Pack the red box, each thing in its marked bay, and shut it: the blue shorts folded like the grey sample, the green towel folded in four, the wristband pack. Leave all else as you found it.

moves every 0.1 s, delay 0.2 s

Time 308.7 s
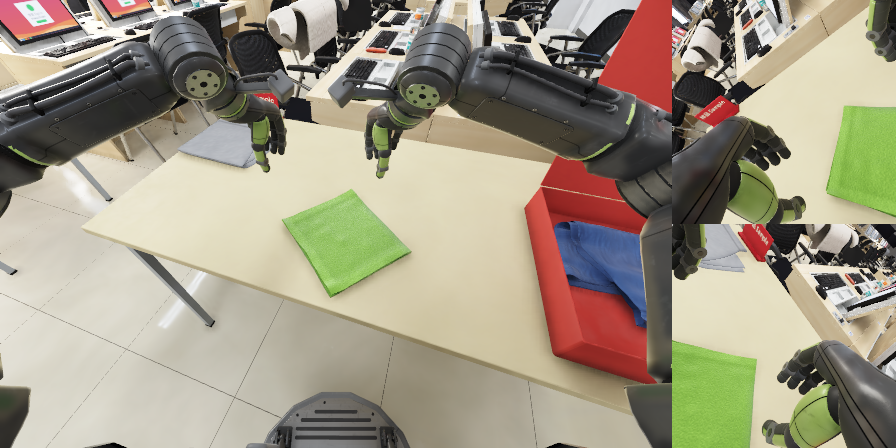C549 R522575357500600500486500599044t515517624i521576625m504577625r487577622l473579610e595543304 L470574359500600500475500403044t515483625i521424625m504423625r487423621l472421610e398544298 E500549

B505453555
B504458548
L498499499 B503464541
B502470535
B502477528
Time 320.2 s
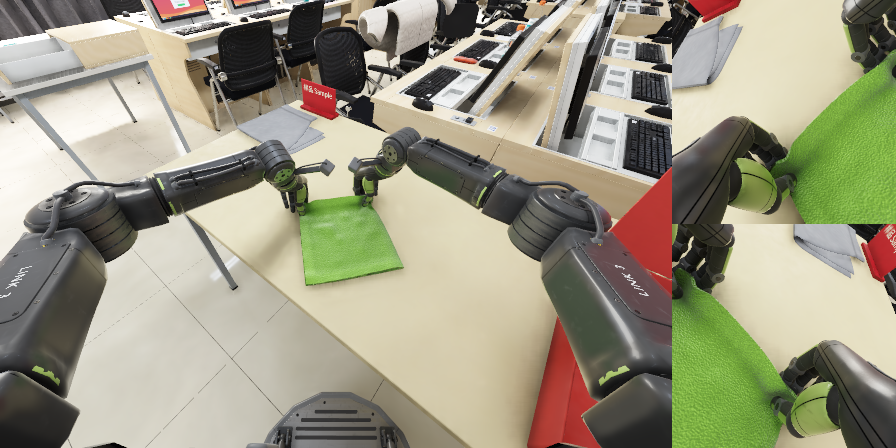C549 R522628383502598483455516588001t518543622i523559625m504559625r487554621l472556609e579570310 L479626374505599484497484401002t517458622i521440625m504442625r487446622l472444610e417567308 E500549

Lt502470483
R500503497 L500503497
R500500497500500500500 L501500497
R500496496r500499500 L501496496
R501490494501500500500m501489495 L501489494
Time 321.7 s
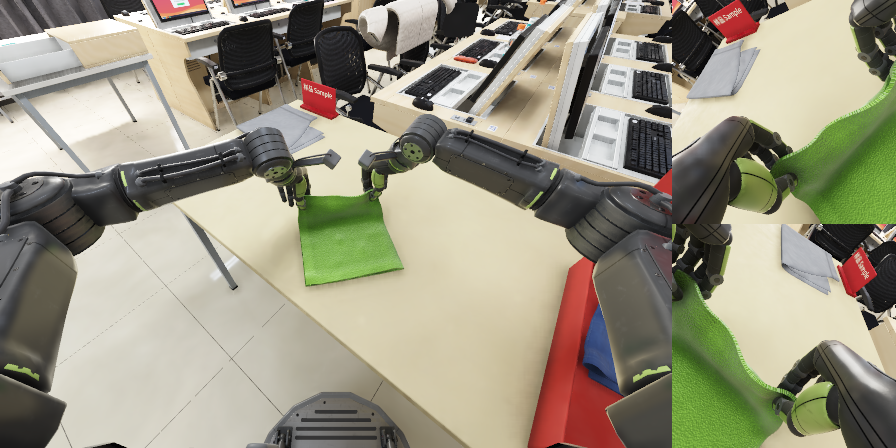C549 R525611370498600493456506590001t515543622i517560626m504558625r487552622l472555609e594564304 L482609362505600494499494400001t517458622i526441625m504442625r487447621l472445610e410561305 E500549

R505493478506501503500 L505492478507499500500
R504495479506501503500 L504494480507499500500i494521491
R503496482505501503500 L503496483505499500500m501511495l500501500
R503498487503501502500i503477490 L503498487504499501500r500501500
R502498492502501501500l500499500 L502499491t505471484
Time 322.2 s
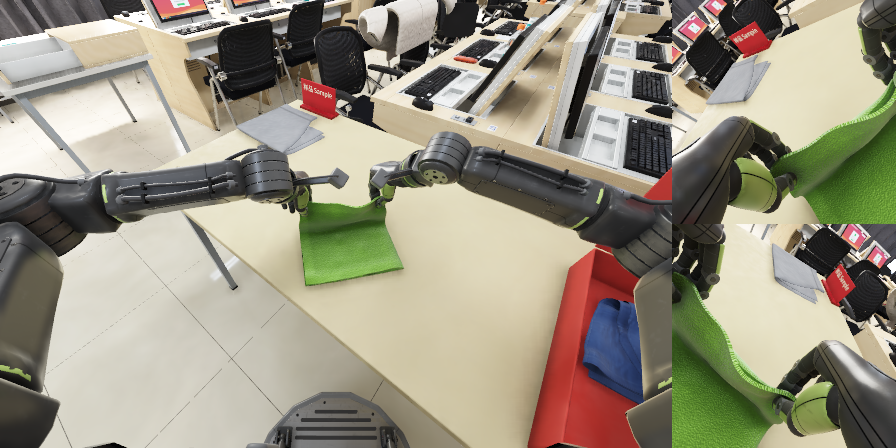C549 R527607360493600505458493591001t515544622i517560626m504558625r487552622l472555609e605564297 L484605352505600507501507400001t516457622i522439626m504442625r487447621l472445610e406560303 E500549

R501499495 L501499495i501523491
hold
hold
Lt503470484m500512495
Li491518492
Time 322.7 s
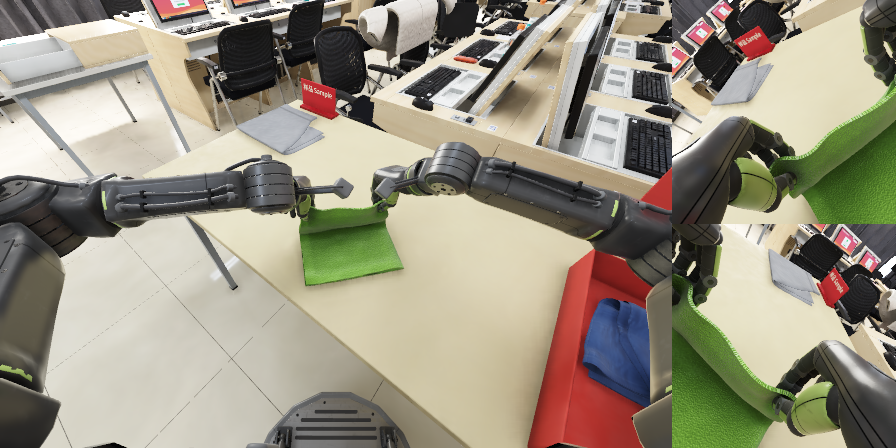C549 R528607357491599507459490591001t515544622i518560626m505558625r487552622l472554609e609565294 L484605349504599509501509400000t516456622i528443625m504442625r487448621l472446610e407560304 E500549

Lr500501500l501501500
Lt505470483m501513494
Li495521491
hold
hold
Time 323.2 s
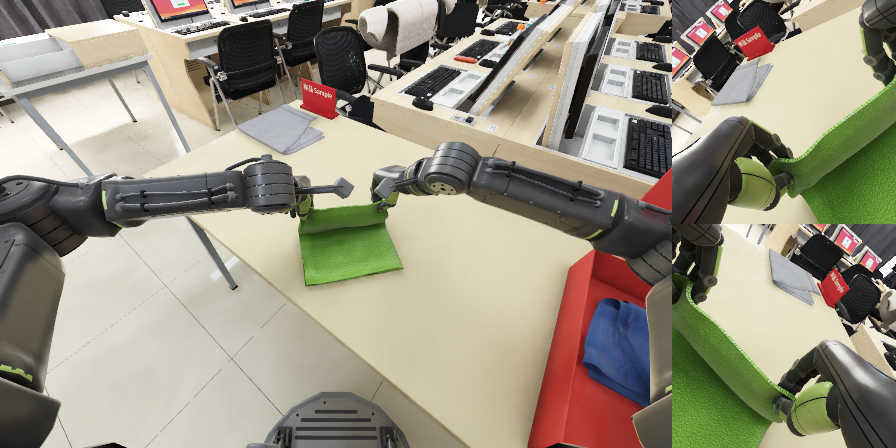C549 R527607357491599507459490591001t516544622i518560626m505558625r487552622l472554609e609565294 L485605349504599509501509400000t513455622i524442626m502442626r487449621l473447610e407560304 E500549

Lt509471484
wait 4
R501499497501500500500 L499500496502500500500
R502500494503500500500 L499501493503499500500
R503501491504501501500 L500502490504499501500
R504503488505501501500 L502503487506499501500
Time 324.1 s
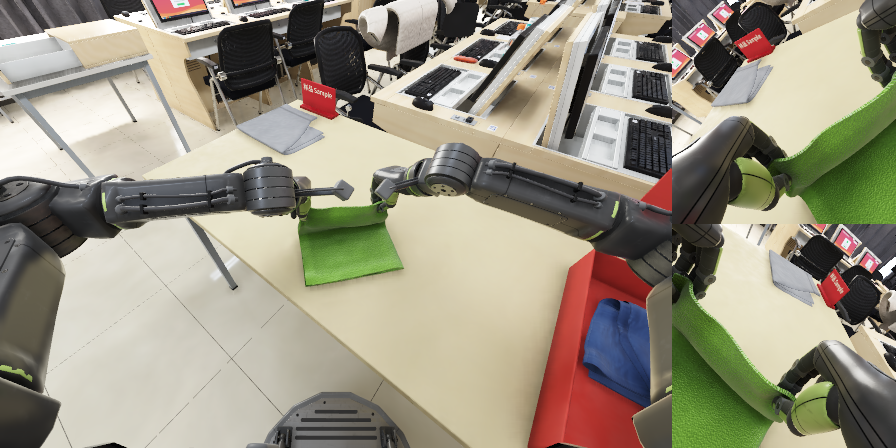C549 R527607357491599508459489591001t516544622i518560626m505558625r487552622l472554609e609565293 L485605348505599511501511401000t511455622i518440626m501442626r487449621l473447610e407560303 E500549

R505505486507501501500 L502505485507499501500
R505506484508501502500 L502506484508499502500e505504502
R505507484508501502500 L502507483508499502500
R505508484508501502500 L503508483508499502500
R505509484508502502500 L502511483508498502500i502524490
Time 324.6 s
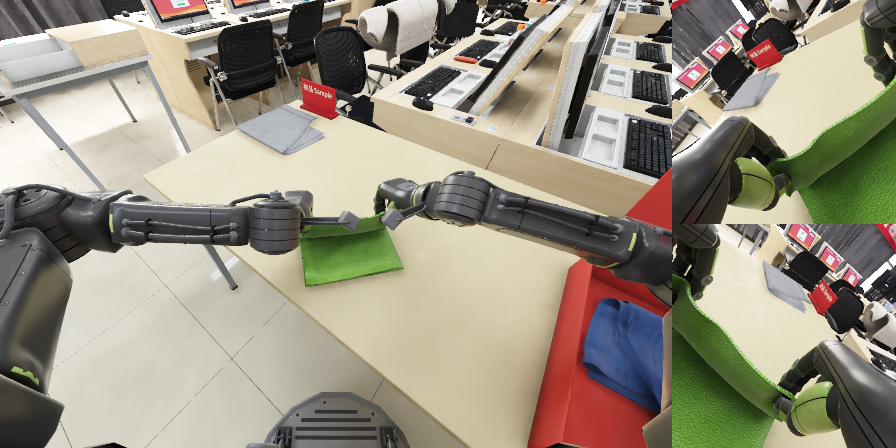C549 R529610350488597520461477589000t516544622i518560626m505559625r487552622l472554609e614569288 L486608342503597523502523403000t511455622i518440626m501442626r487449621l473447610e408563304 E500549

R504510484508502502500 L502511484508498501500
R504512485508501502500 L502512484508499501500
R504513485508501502500t504529484 L502514485508499502500r500501500l500501500
R504513487507501502500 L502513486508499501500
R503512489506501502500 L501512488507499501500
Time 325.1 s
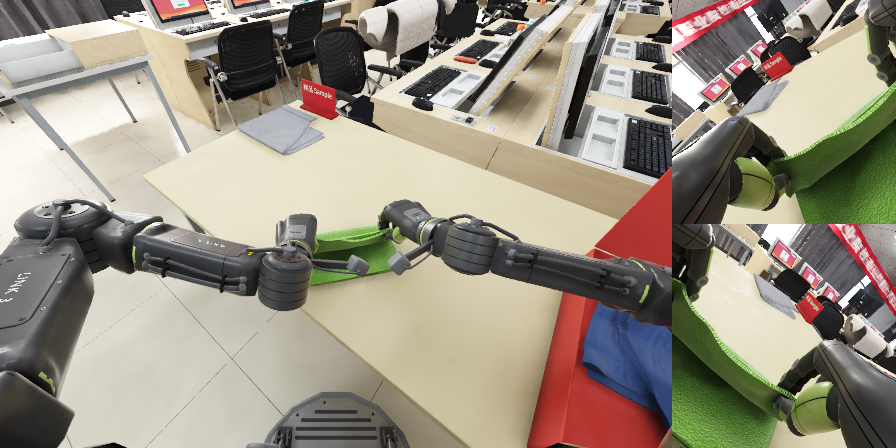C549 R530615343485593534463463585000t516544622i518561626m505559626r487552622l472554609e618576279 L488614334500593537503537407000t511454622i518440626m501442626r487449621l473447610e412570305 E500549

R502509492504501501500i502476490e504505491 L501509491505499501500e508508502
R502506495503501501500 L500506494e506504501
L499503497501500500500e502501500
R501500499m500489495
R501499499
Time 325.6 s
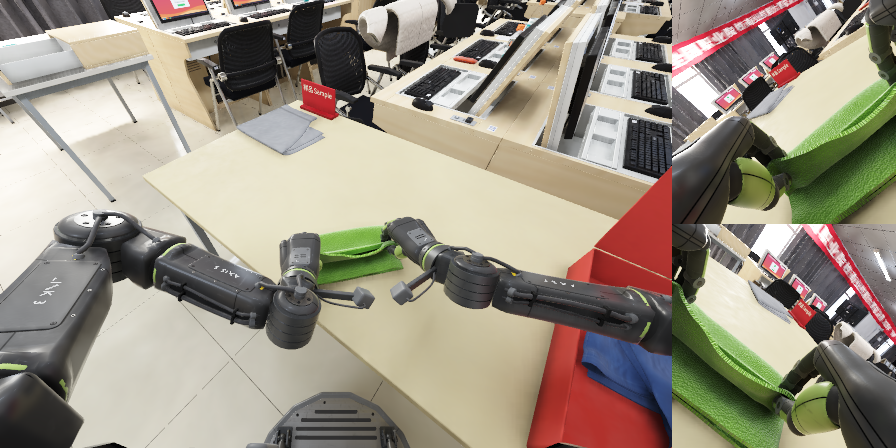C549 R531621339482589542466455582000t515545622i516561626m504559625r487552622l472554609e620581273 L489619330499589545504545411000t511454622i518440626m501442626r487450621l473448610e417576306 E500549

hold
L499499499
R501501497501500500500 L499501497
R501503495 L500503494501499501500
R502504494502501500500 L501504492502499501500
R502504494502501500500 L501504492
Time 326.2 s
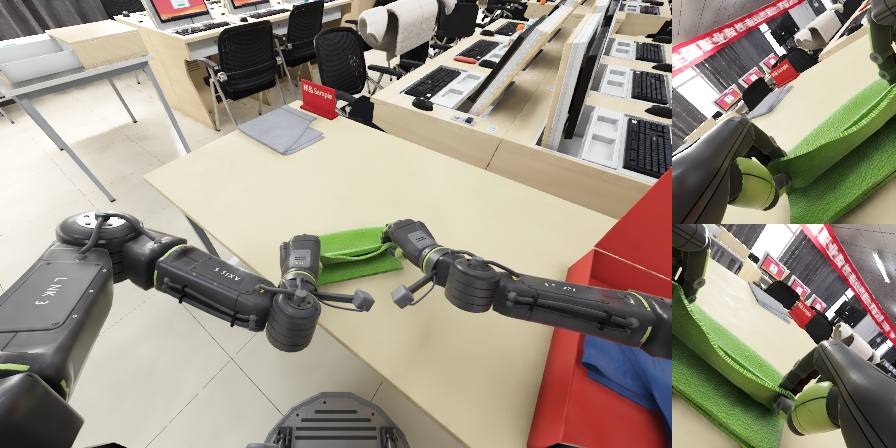C549 R531621339482589542466454582000t515545622i516561626m503559625r487552622l472554609e621581272 L489620330499589546504546411000t511454622i518440626m501442626r487450621l473448610e418576306 E500549

R501504494 L500503492501500500500
R501504495501500500500 L500503493501500500500
R501502496 L500502495
R501501498501501500500
hold
